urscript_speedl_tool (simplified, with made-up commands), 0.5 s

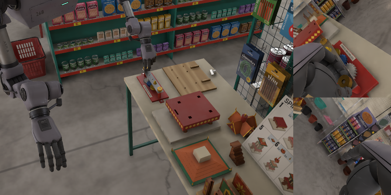R -300 797 583, -5 94 -33, 61 -23 -76, 96, tips 15 -12 123, 26 105 124, 5 106 125, -16 106 122, -40 102 103. L 6 993 1356, 0 100 0, -26 0 97, 18, tips 15 -31 124, 22 -65 125, 5 -62 125, -12 -43 56, -28 -40 51. Base. Camera 1065, 1 67 74, 100 -1 0

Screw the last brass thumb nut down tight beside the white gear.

right: speedl(in_tool([0.000, 0.000, 0.000, 0.00, 0.00, 0.00]), a=5)
right: rq_move(0)
right: set_thumb([0.000, 0.000, 0.000])
right: set_index([0.000, 0.000, 0.000])
right: set_middle([0.000, 0.000, 0.000])
right: set_ring([0.000, 0.000, 0.000])
right: set_little([0.000, 0.000, 0.000])
left: speedl(in_tool([0.000, 0.000, 0.000, 0.00, 0.00, 0.00]), a=5)
left: rq_move(189)
left: set_thumb([0.004, 0.054, 0.018])
left: set_index([0.002, -0.036, 0.009])
left: set_middle([0.000, -0.030, 0.010])
left: set_ring([0.000, 0.000, 0.000])
left: set_little([0.000, 0.000, 0.000])
set_base([0.000, 0.000, 0.000])
